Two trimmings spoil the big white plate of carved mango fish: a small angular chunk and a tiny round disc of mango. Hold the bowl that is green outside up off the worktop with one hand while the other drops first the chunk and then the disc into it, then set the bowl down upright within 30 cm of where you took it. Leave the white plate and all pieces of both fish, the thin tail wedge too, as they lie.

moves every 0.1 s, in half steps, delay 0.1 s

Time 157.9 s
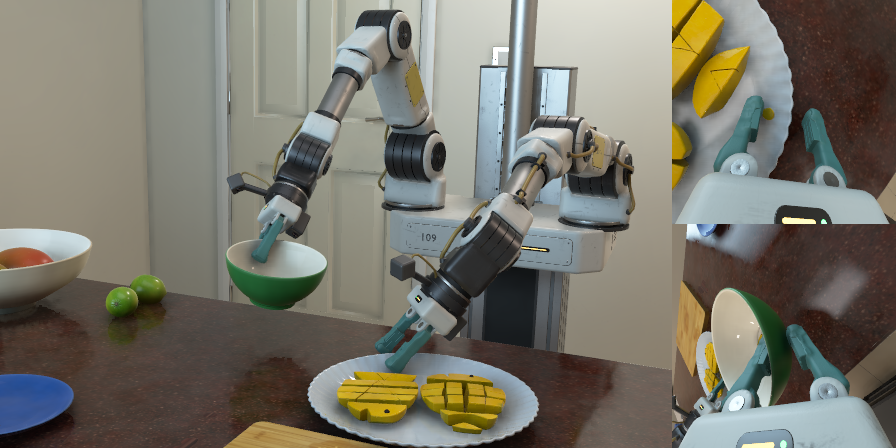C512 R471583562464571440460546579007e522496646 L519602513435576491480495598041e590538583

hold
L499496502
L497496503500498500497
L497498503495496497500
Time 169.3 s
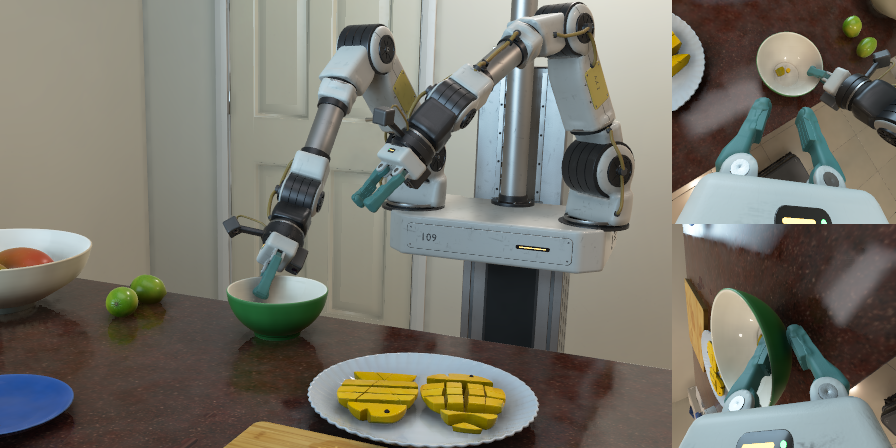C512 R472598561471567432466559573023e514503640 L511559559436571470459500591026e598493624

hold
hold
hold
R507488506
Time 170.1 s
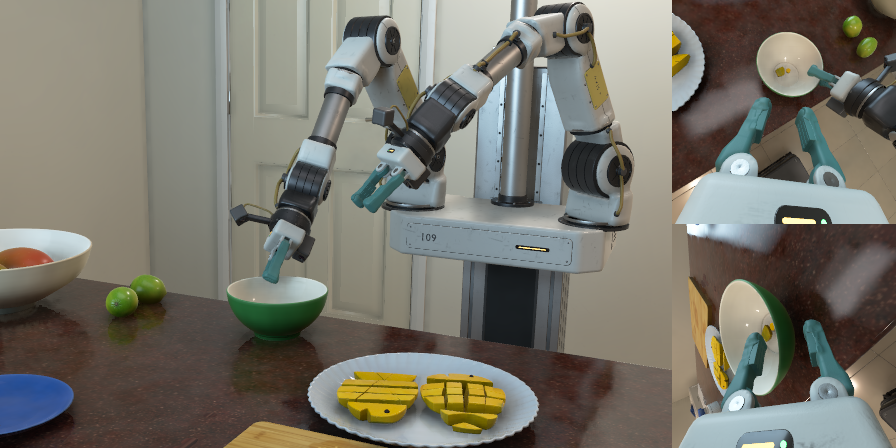C512 R477589567471567432466559573040e519497646 L511559559436571470459500591026e598493624

R540448546
R545450551
R542454552
R536462545
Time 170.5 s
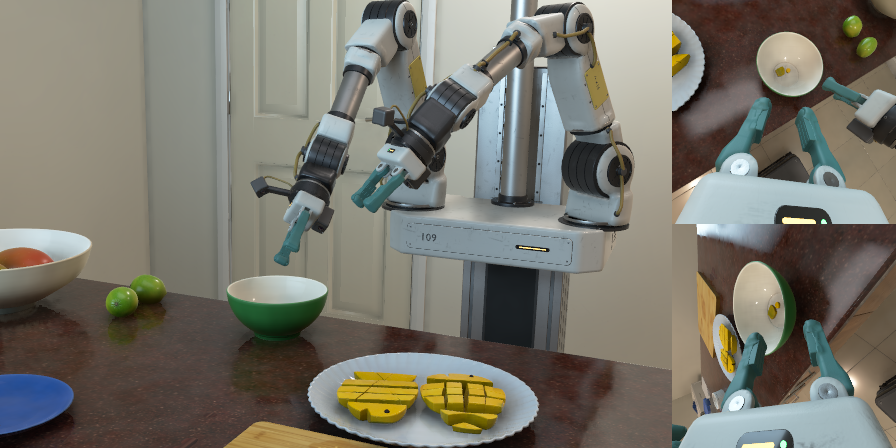C512 R485580577471567432466560573040e528490659 L511559559436571470459500591026e598493624

R528470534
R519482522
R510492511
hold
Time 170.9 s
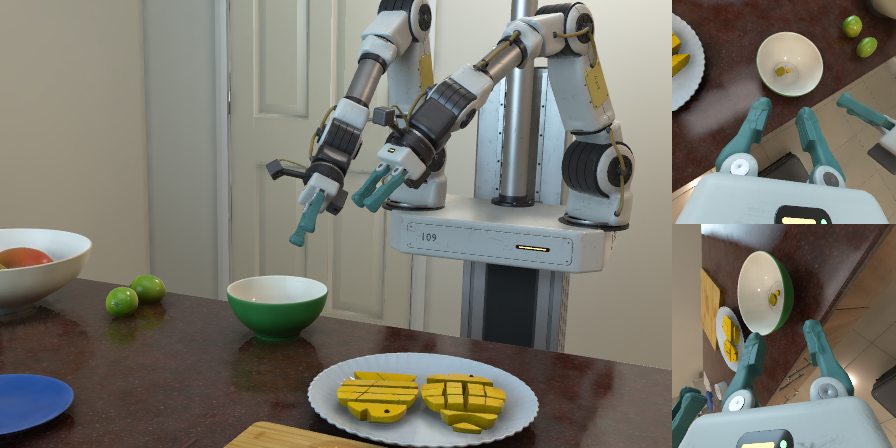C512 R488577581471567432466559573040e533488665 L511559559436571470459500591026e598493624

hold
hold
hold
hold
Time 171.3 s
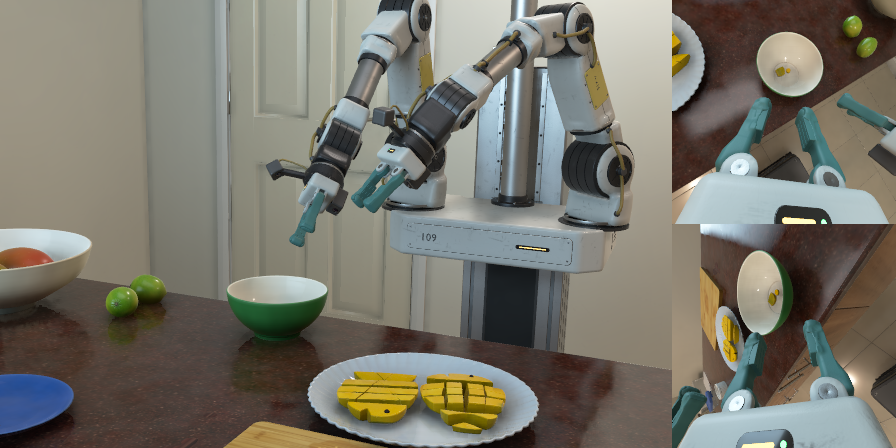C512 R488577581471567432466559573040e533488665 L511559559436571470459500591026e598493624

hold
hold
hold
hold
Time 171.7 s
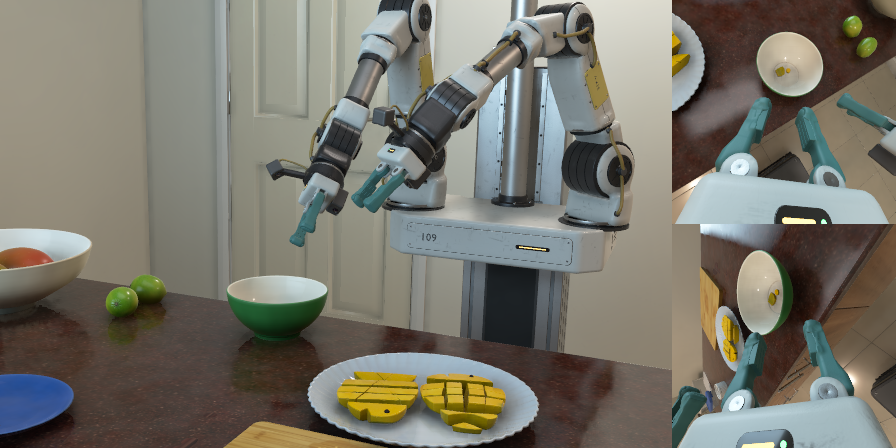C512 R488577581471567432466559573040e533488665 L511559559436571470459500591026e598493624

hold
hold
hold
hold
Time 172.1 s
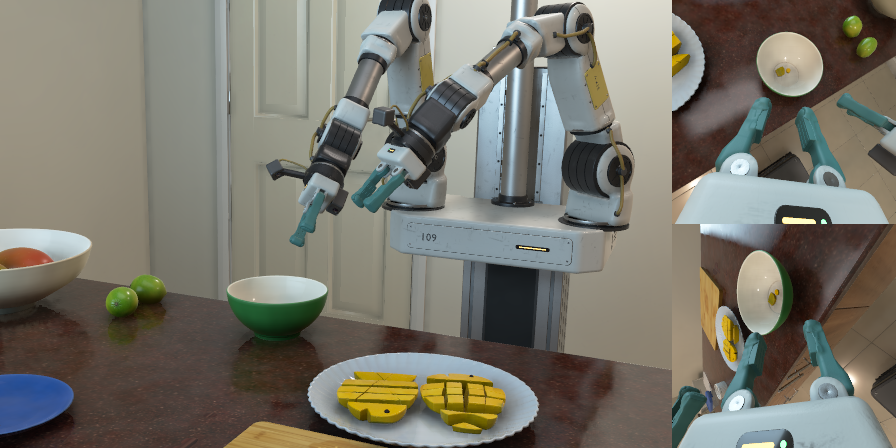C512 R488577581471567432466559573040e533488665 L511559559436571470459500591026e598493624

done
